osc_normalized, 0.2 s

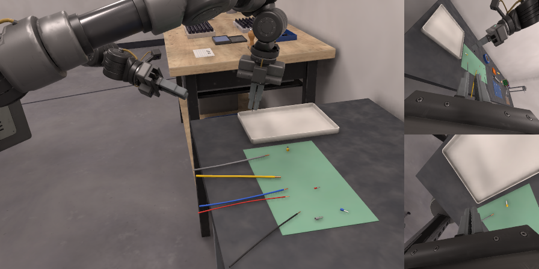R 589 -460 112, -9 18 -98, 40 -90 -20, 3. L 503 -289 143, 24 -91 -35, -59 -42 69, 14. Camera -179 -920 494, 68 57 -46, 61 -79 -8

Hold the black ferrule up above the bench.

[0.008, 0.151, 0.044, 0.027, 0.032, -0.080, 0.99, 0.031, -0.122, -0.018, -0.295, 0.342, 0.110, 0.75]
